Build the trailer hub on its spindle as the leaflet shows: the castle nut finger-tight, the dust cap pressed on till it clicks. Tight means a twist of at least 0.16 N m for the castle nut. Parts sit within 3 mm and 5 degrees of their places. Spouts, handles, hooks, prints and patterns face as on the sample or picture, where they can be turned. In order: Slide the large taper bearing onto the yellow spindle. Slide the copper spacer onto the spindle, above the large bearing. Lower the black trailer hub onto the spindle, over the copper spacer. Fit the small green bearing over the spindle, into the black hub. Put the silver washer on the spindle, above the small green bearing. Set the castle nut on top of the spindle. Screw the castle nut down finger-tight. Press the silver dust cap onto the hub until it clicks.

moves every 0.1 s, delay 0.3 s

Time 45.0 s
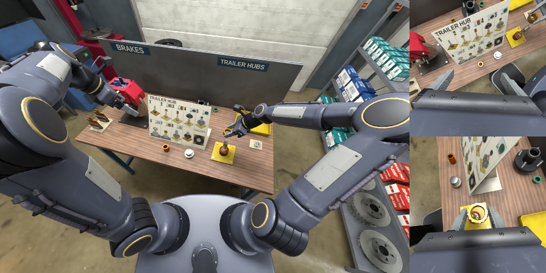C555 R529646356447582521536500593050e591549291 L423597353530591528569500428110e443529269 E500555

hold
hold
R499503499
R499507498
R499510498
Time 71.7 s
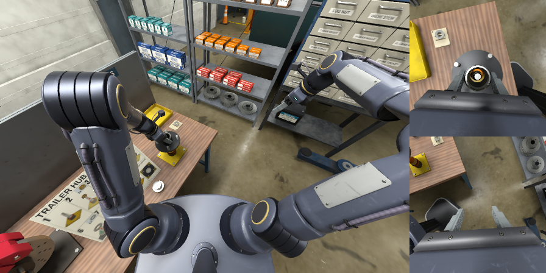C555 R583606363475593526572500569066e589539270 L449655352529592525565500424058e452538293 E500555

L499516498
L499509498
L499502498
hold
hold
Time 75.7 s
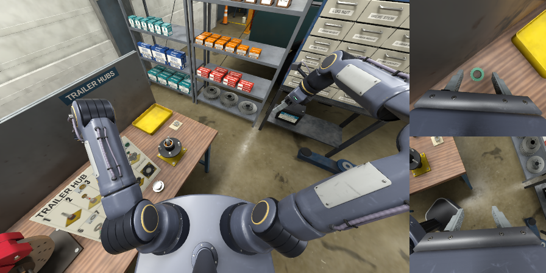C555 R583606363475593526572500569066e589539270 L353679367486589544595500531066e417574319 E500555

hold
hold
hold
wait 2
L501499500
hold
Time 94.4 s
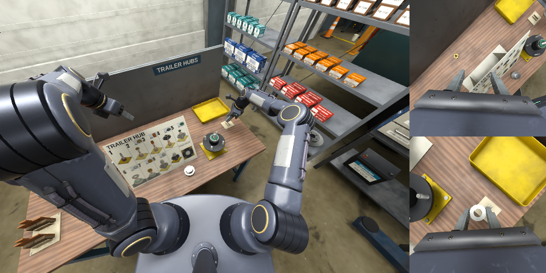C555 R537667402464593510526499597037e579584326 L413609351513593534593500464061e449530271 E500555

R477473457499502500500
R476481454500502500500
R476490453500502500500e498474477
R477497453499502500500e497480481
R481505461
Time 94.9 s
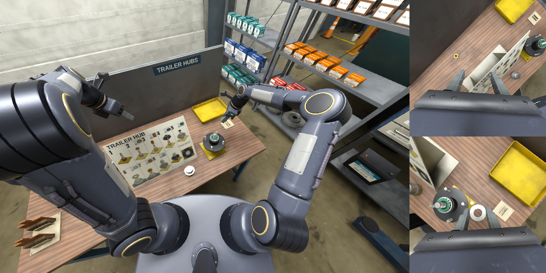C555 R526649383464592511529500596037e580562313 L413609351513593534593500464061e449530271 E500555

R487512474500501500500
R493513486
R497506494
hold
hold
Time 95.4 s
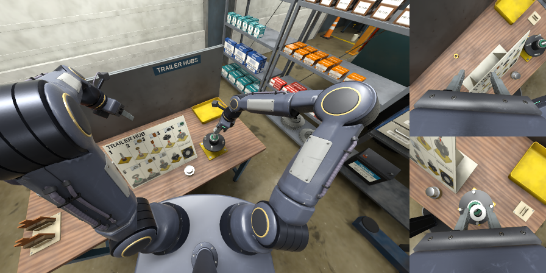C555 R515649362464593513533500595037e578552304 L413609352513593534593500464061e450530272 E500555

R498503500
R495506500500500501500
R496509500
R499511500
R500514499
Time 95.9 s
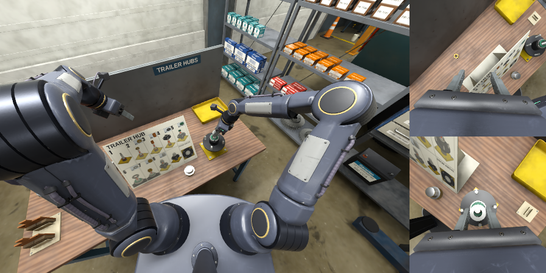C555 R514652361464593512533500595037e577552305 L413609352513593534593500464061e450530272 E500555

R500516499
R500513499
R500509499
R501505499
hold
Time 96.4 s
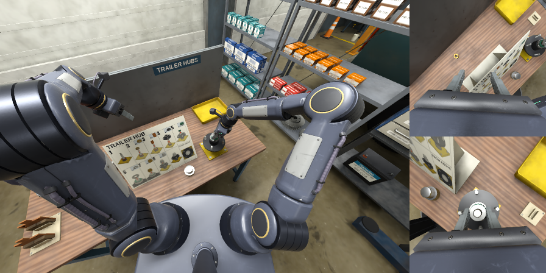C555 R513659361464592512533500594037e576555309 L413609352513593534593500464061e450530271 E500555

hold
hold
R500499499500500500517
hold
hold
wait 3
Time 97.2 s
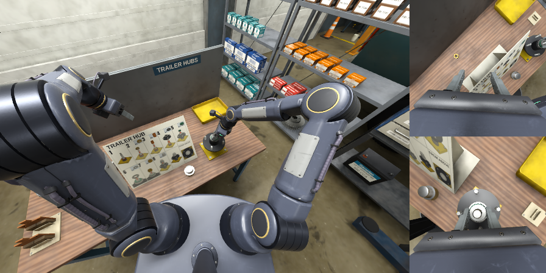C555 R513661361464592512533500594037e575556310 L413609352513593534593500464061e450530271 E500555

R502493498 L499504503500500500495
R506483497 L498513509
R512472495500502500500e511487481 L495523517
R518462493500505500500e513481472 L493532524
R524458491500509500500e512476464 L491538527
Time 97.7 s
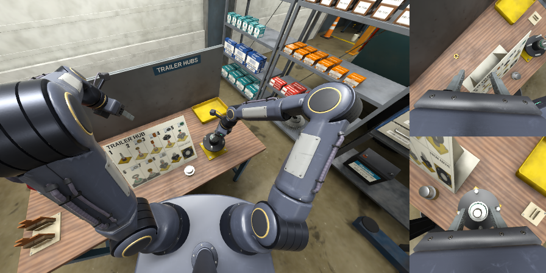C555 R513659361463592512533500595054e576556309 L413611353513593534593500464061e449530272 E500555

R531460488499513499500e510476459 L489540527
R535462486499515499500 L486543525501501500500
R538464485499516500500 L484544522
R539466484500516500500 L482545519
R539467483500515499500 L481545517
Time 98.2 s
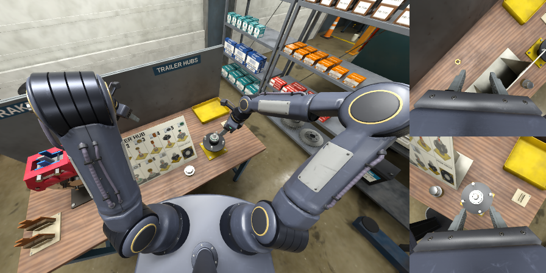C555 R526639357467593518547500588054e581545293 L408629366514593534593499464056e447537291 E500555

R539467482499515499500 L480545515
R539468481499515500500 L479546513
R540469478500515500500 L478547512500501501500
R538471476500514499500 L478545512e482538526
R539472473499514499500 L479546511e482540523
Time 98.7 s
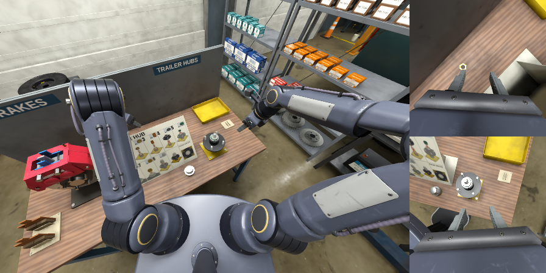C555 R546622348473593526570500571054e583535267 L398654376514593534593499463056e438552310 E500555

R538475472499513500500 L482543509e484537518
R537476470499513500500 L486538507
R534478470499512499500 L492529505
R530482473500511499500 L496519502
R524486479500508499500
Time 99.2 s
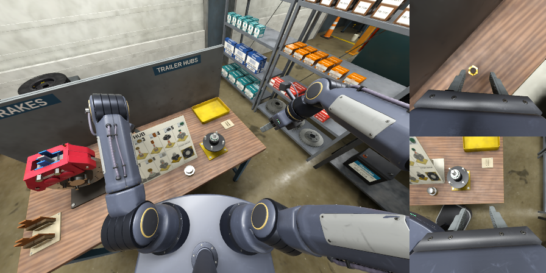C555 R566607335481593531586501552054e576532243 L388678381514593533593499463056e428572323 E500555

R515491487499505500500 L500500499
L501499500
hold
R500500499
hold
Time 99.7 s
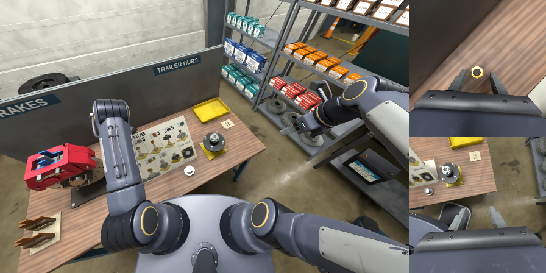C555 R578600325486593533593500538054e569532230 L386685383514593534593500463056e425579325 E500555

hold
hold
R500501499 L500498499
hold
R501500499
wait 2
L500508500500498500500
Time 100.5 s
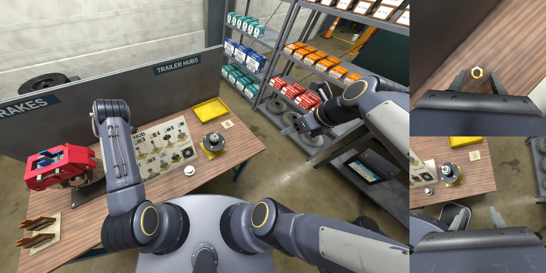C555 R578600325486593533592500538054e569532230 L386685383514593534593500463056e425579325 E500555

L500516502500496500500
L500519502
L500515501501498500495
L500508500
L501502500
L501499501
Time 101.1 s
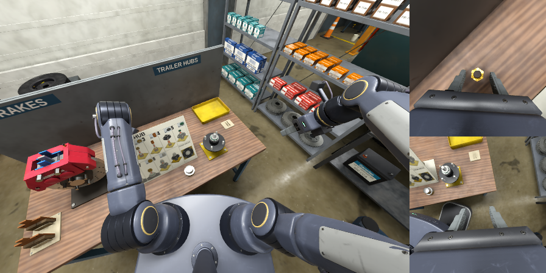C555 R579600325486593533593500538054e569532230 L386690384513593534594500466056e424583327 E500555

L500499500500500500495
hold
L500499499500500501495
hold
L501499499500500500495
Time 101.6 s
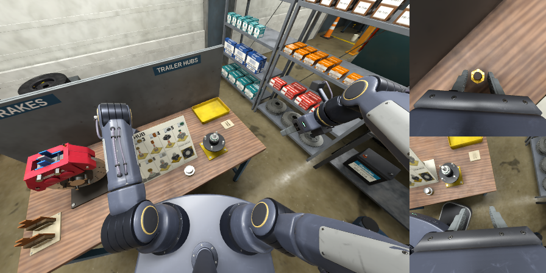C555 R579600325486593533593500538054e569532230 L386692384512593535594500467046e424585327 E500555

L500499499
L500499499500500500495
hold
L500499499500500500495
hold
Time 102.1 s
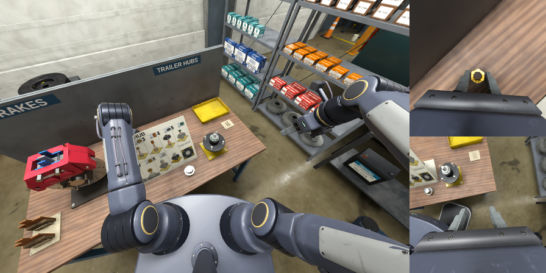C555 R579600325486593533593500538054e569532230 L386692384512593534594500467036e424585327 E500555

L500499500500500500495
hold
hold
L501486499500501500500
L502472499500503500500
L504458499500506500500
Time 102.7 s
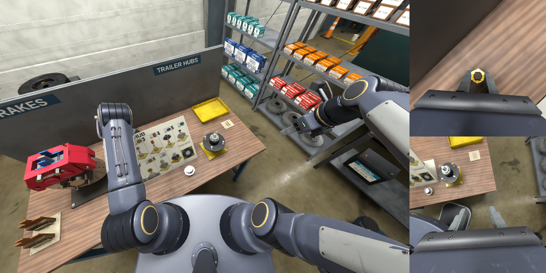C555 R579600325486593533593500538054e569532230 L386692384512593534594500467029e424585327 E500555

L508452500500508500500
L514447502500510500500e514471490
L521448503500511500500e517473490
L529451505500511500500
L534456506500511500500
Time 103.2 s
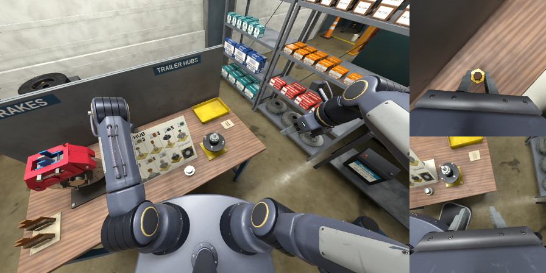C555 R579600325486593533593500538054e569532230 L388677384514593533591500460029e427575324 E500555

L539460507500511500500
L544464508500511499500
L547471509500510499500
L548475510500510500500
L552478511500511500500e525493496
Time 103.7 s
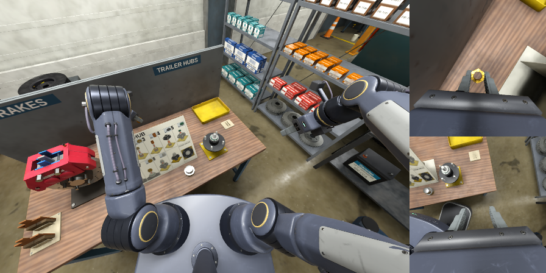C555 R579600325486593533593500538054e569532230 L403653388520593530582501442029e437561318 E500555

L552482510500511500500e525497498
L553484509500510500500
L553485507500510500500
L554487504500511499500
L555489502500511499500
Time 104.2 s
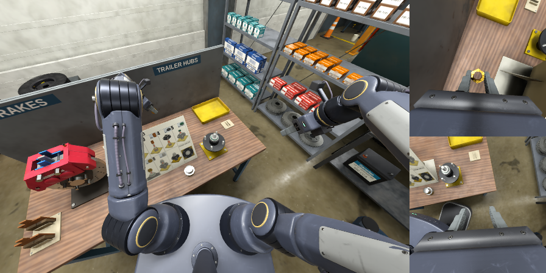C555 R579600325486593533593500538054e569532230 L429640393526593525569500427029e449556314 E500555

L555491498500510500500
L556493494500510500500
L556496489500511499500e525497492
L554499485500511499500e525496490
L550503479500510500500e522494487
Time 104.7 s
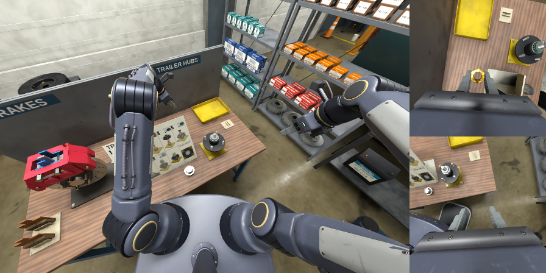C555 R579600325486593533593500538054e569532230 L458634395530593520554500416029e460554312 E500555

L549506473500510500500
L545510468500510500500
L541512465500510500500
L539515463500510500500
L538517462500511500500
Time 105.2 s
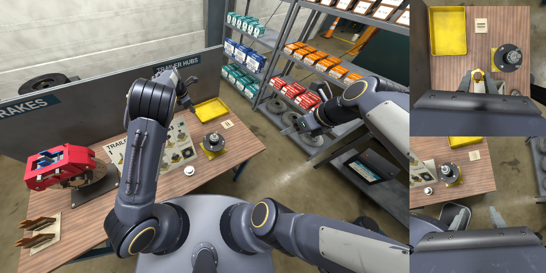C555 R578600325486593533593500538054e569532230 L486635387534593513537500407029e472551306 E500555

L536519463500510499500
L532519468500509499500
L523519476500507500500
L514517485500506500500
L506510492
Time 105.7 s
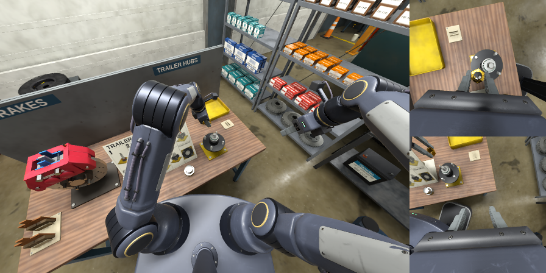C555 R578600325486593533593500538054e569532230 L507644368536593507519500402029e479547298 E500555

hold
hold
hold
hold
hold
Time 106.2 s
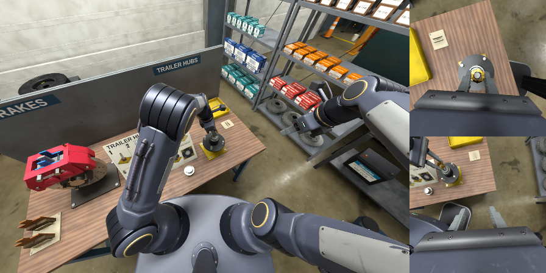C555 R578600325486593533593500538054e569532230 L515651361536593504511500401029e482549297 E500555

L498499500
L498500500
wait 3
L499502499
L499505500
L499510500
L499512499
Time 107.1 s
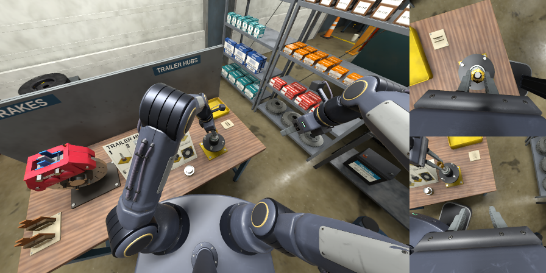C555 R578600325486593533593500538054e569532230 L514651361536593504511500401029e482549297 E500555

L499513498
L499514499
L500508500
hold
hold
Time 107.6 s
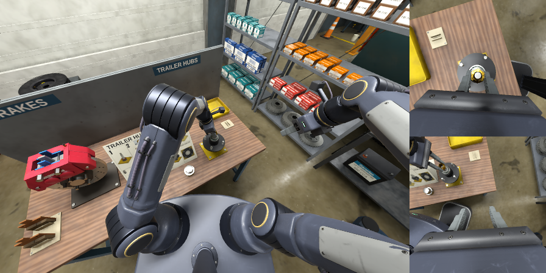C555 R578600325486593533593500538054e569532231 L514656361536593504511500401029e482551300 E500555

hold
L500500500500500500516
hold
hold
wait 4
L499499499
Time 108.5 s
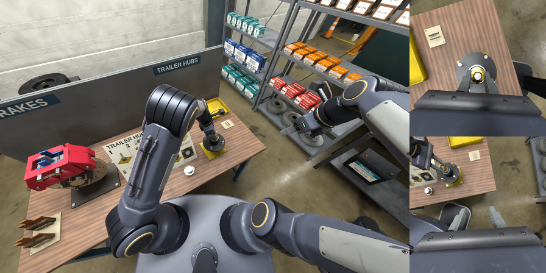C555 R578600325486593533593500538054e569532231 L514658361536593504511500401029e482552301 E500555

L499499498500500503500e510502495
L498499499499500509500
L499500499499500514500
L499500499499500515500
L498500499499500515500
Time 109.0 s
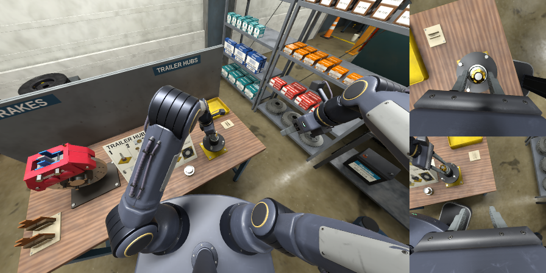C555 R578600325486593533593500538054e569532230 L514658361533594503511500401045e484552300 E500555

L497499499499500515500
L498499499499500513496
L499499499499500509500
L498500499499500505500
L498499499
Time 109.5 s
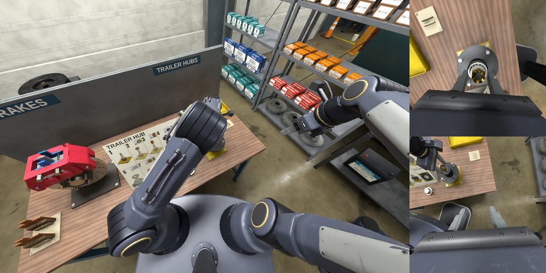C555 R578600325486593533593500538054e569532230 L514658361507600501511500401045e498558295 E500555

hold
hold
hold
L500500499500500500496
hold
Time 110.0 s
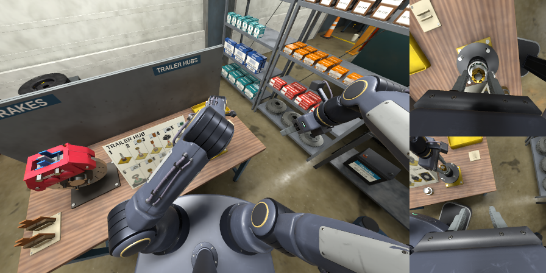C555 R578600325486593533593500538054e569532230 L513658361500600500511500401045e502561294 E500555

L499499499500500500496
L499499499
L499499499500500500496
hold
L499500500501500500496
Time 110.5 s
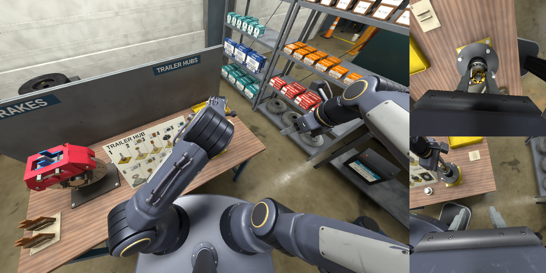C555 R578600325486593533593500538054e569532230 L513658361500600500511500401033e502561294 E500555

L499500500501507500500
L499500500500520500496
L499500500500535500500
L499500500500547499500
L499500500500554499500
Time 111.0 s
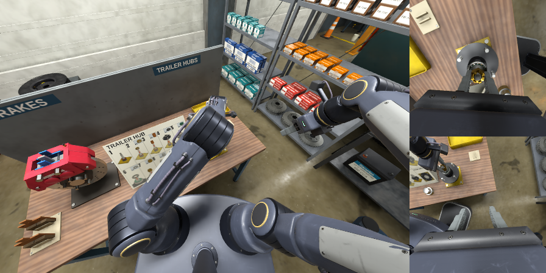C555 R578600325486593533593500538054e569532231 L513658361500600500503500400029e501561294 E500555

L499500500500557500500
L499500501500557499500e484495509
L499500501500557499500
L499500501500556500500
L499500501500558500500
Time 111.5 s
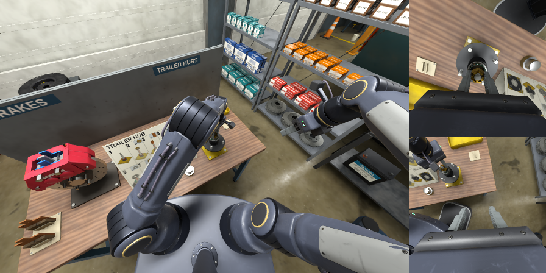C555 R578600325486593533593500538054e569532231 L514658361500600500424500435029e494557298 E500555

L499500501500558499500
L499500501500557499500
L499500501500558500500
L500500501500557500500
L500500501500557499500
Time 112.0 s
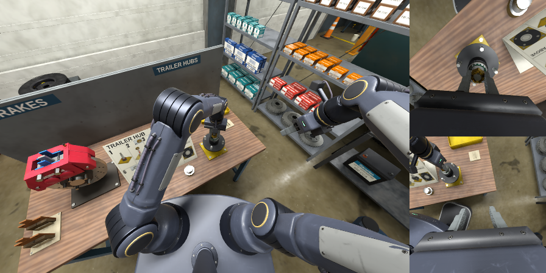C555 R578600325486593533593500538054e569532231 L513658361500600500405500530029e485555303 E500555

L500500501500557499500
L500500501500558500500e485503510
L500500500500557500500
L500500500500557499500
L500500500500557500500
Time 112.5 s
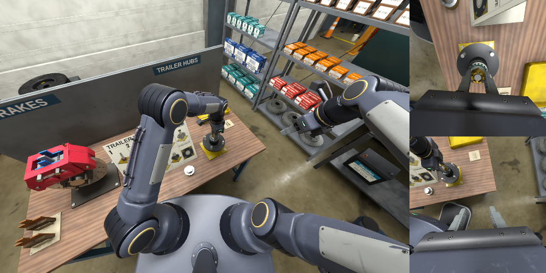C555 R578600325486593533593500538054e569532231 L513658361500600500476500597029e475556309 E500555

L500500500500558500500
L500500500500558500500
L500500500500557500500
L500500500499557500500e488508509
L500500500499556500500
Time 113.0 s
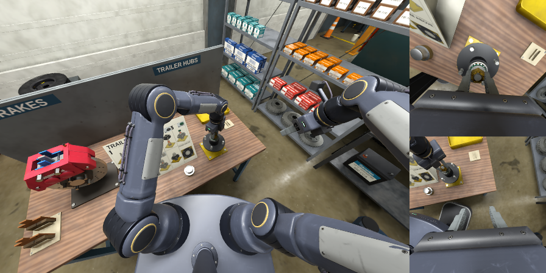C555 R578600325486593533593500538054e569532231 L513659361499600500571500570029e467558314 E500555

L499500500500556500500
L499500500500553500500
L499500500500544500500
L499500500500535500516
L499500500500525500500
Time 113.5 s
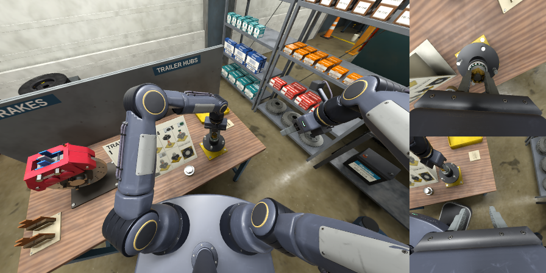C555 R578600325486593533593500538054e569532231 L513659361500600500597500477029e460561318 E500555

L499500500500516500500
hold
L499500500500495500500
L499499499500480500500
R499499498 L500499499500466500500
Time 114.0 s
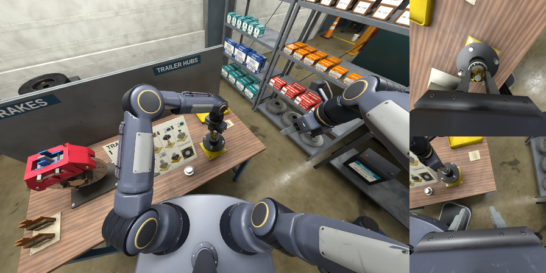C555 R578600325486593533593500538054e569532230 L513659361500600500575500434039e457564321 E500555

L500499499500453500500
L500499499500447500500
L499499499501445500500
L499499499501444500500
L499499498500445500500e515492490
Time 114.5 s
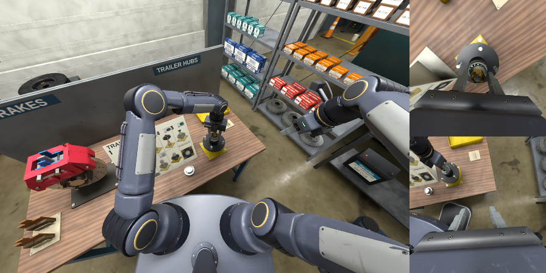C555 R578600325486593533593500538054e569532230 L514659361500600500598500482045e459563319 E500555

L499499499500445500500
L499499499500444500500
L499499499500445500500
L499499499500445500500
L499500499500445500500
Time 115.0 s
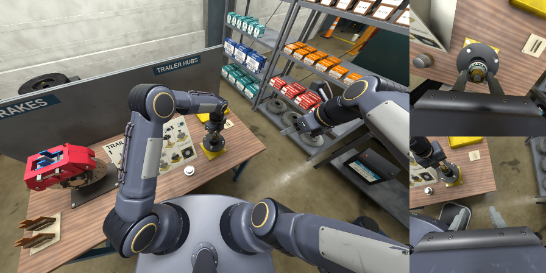C555 R578600325486593533593500538054e569532230 L514659361500600500567500575045e466558314 E500555

L499500499500444500500
L499499499500445500500e519497489
L500499499500444500500
L500499499500445500500
L499499499500445500500
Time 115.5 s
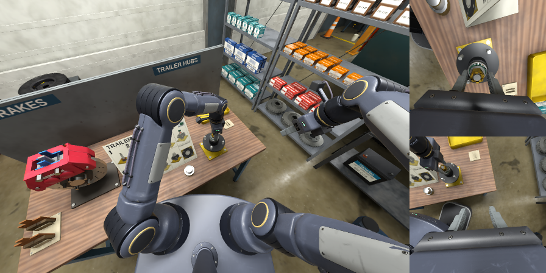C555 R578600325486593533593500538054e569532230 L513659361500600500472500596045e474556310 E500555

L499499499500445500500
L499500499500445500500
L499500499500444500500
L499499499500444500500
L499499499500445500500
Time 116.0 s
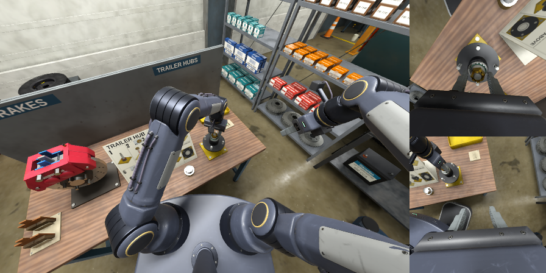C555 R578600325486593533593500538054e569532230 L514659361500600500404500528045e483555304 E500555

L499500499500445500500e520506489
L499499499500446500500
L499499499500445500500
L499499499500443500500
L499500499500444500500
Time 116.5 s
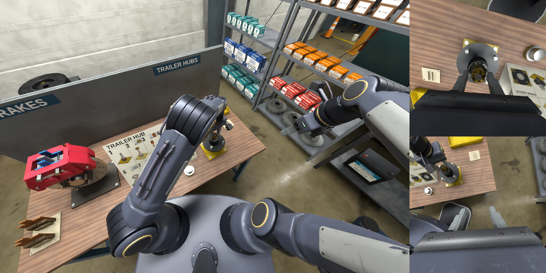C555 R578600325486593533593500538054e569532230 L514659361500600500425500434045e492557299 E500555

L499499499500444500500
L499499499500445500500
L499499499500448500500
L499500499500456500500e515511493
L499500499500466500496
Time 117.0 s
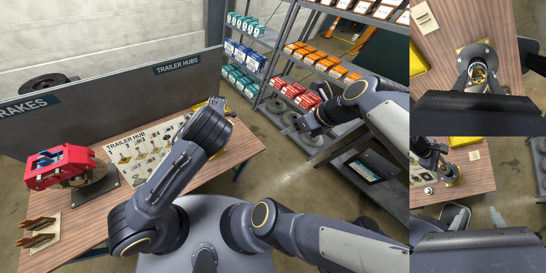C555 R578600325486593533593500538054e569532230 L513658361500600500517500401045e501561295 E500555

L499500499500476500500
L499499499500486500500
hold
hold
L499499500501500500496
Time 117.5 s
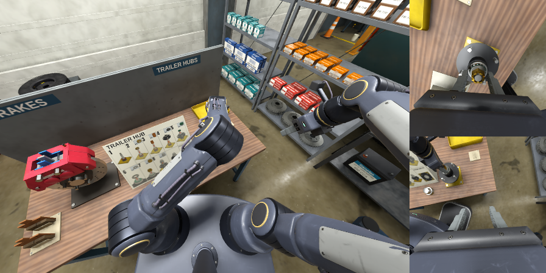C555 R578600325486593533593500538054e569532230 L513659361500600500573500432045e507565291 E500555

hold
L499499499500500500496
hold
L499500499500500500496
hold
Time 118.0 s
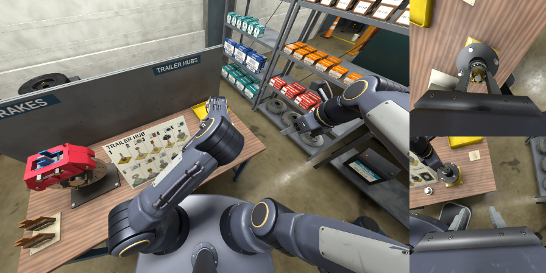C555 R578600325486593533593500538054e569532230 L513659361500600500575500434033e508565291 E500555

L499500499500500500496
L498500499500507500500
L498500499500520500496
L498500499500534500500
L498500499500546500500
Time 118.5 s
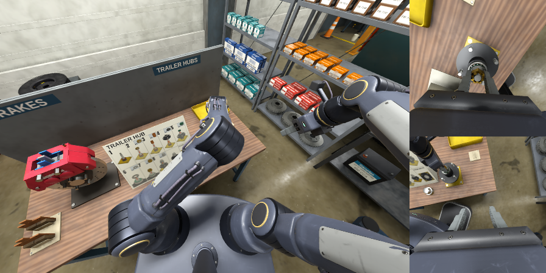C555 R578600325486593533593500538054e569532230 L514659361500600500574500433029e507565291 E500555

L498500500500554500500
L498500500500556500500
L498500500500556500500e486492508
L498500500500555500500
L498500501500556500500
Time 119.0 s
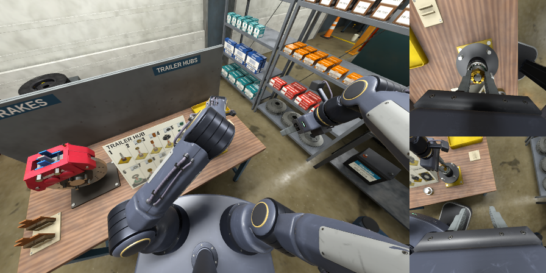C555 R578600325486593533593500538054e568532231 L514659361500600500509500400029e502561294 E500555

L498500501500555500500
L498500501500556500500
L498500501500556500500
L499500501500555500500
L499500502500555500500
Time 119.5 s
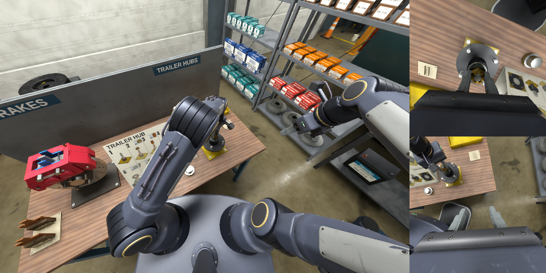C555 R578600325486593533593500538054e569532231 L514659361500600500420500440029e494557299 E500555

L499500502500555500500e485500510
L499500502500556500500
L500500502500556499500
L500500502500556499500
L500500501500556500500
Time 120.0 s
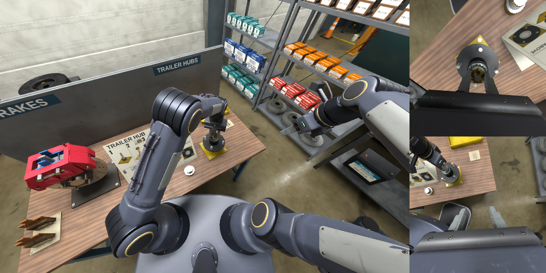C555 R578600325486593533593500538054e569532231 L513659361500600500406500535029e484555304 E500555

L500500501500555500500
L500500501500555499500
L501500501500555499500e486504509
L501500500500556500500
L501500500500555500500
